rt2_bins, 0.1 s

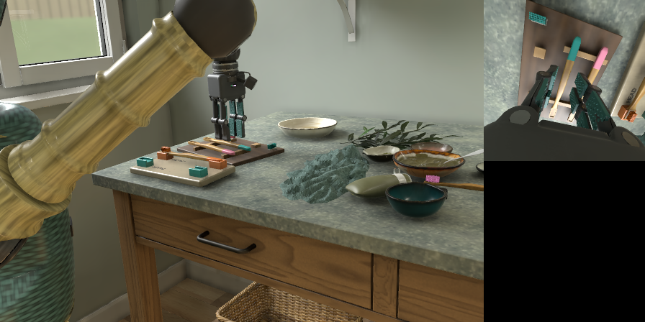R 610 55 59, 0 0 -100, -94 -33 0, 34. Camera 227 -1086 327, 32 90 -28, 93 -35 -6

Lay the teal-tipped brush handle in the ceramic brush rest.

0 128 128 122 128 128 128 178
